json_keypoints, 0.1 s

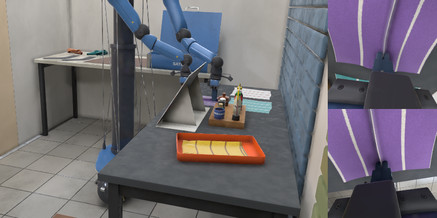R 404 164 17, 1 0 -100, 65 -76 1, 2. L 546 285 17, 0 0 -100, -65 76 0, 2. Base. Camera 2091 -1116 568, -80 53 -29, 55 84 4
{"right": {"points": [402.9, 164.8, 136.7, 396.3, 173.0, 16.7, 410.8, 155.9, 16.8]}, "left": {"points": [546.4, 284.6, 137.3, 538.8, 293.6, 17.4, 553.3, 276.6, 17.3]}, "base": [0.0, 0.0, 0.000]}

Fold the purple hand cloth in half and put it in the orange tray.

{"right": {"points": [403.1, 164.9, 143.4, 396.9, 172.6, 23.3, 410.6, 156.5, 23.5]}, "left": {"points": [545.6, 284.7, 144.0, 538.4, 293.2, 24.0, 552.1, 277.2, 23.9]}, "base": [0.0, 0.1, 0.000]}
